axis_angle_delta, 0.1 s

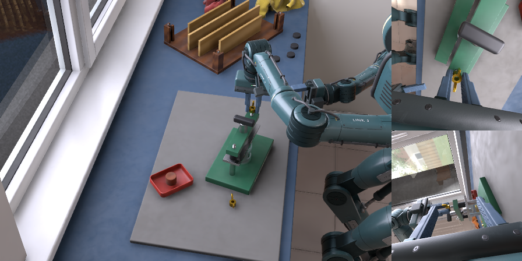R 402 -75 125, 91 41 -1, -1 0 -100, 76. L 498 42 179, -1 0 -100, 100 -1 -1, 18. Base. Camera 429 1337 1305, 13 -71 -69, -98 -19 1

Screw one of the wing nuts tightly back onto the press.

right position: 0.0 0.0 0.0
left position: 0.0 0.0 -0.8; gripper: 0.0
base: 0.0 0.0 0.0
